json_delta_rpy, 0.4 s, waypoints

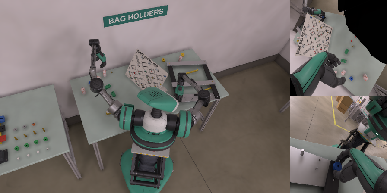R 495 -210 46, 0 0 -100, -100 -2 0, 25, tips 15 28 124, 24 68 125, 6 67 125, -10 41 63, -21 39 58. L 478 516 356, -4 46 -89, -7 89 46, 44, tips 15 -17 125, 21 -76 125, 4 -76 125, -12 -77 122, -27 -79 109. Base. Camera -754 54 1652, 60 3 -80, 12 -99 6

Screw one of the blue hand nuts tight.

{"right": {"position": {"x": -1.2, "y": -0.3, "z": -0.4}, "rotation": {"roll": -0.1, "pitch": 0.0, "yaw": -19.5}, "grip": 0.09, "thumb": {"thumb_x": 3.7, "thumb_y": 33.1, "thumb_z": -13.9}, "index": {"index_x": -2.5, "index_y": -17.6, "index_z": -5.1}, "middle": {"middle_x": -0.8, "middle_y": -16.8, "middle_z": -6.1}, "ring": {"ring_x": 0.3, "ring_y": 0.0, "ring_z": -4.8}, "little": {"little_x": 1.0, "little_y": 1.0, "little_z": -3.0}}, "left": {"position": {"x": -0.7, "y": -0.2, "z": 0.5}}, "base": {"forward": -0.1, "left": 0.0, "turn_left": 0.0}}
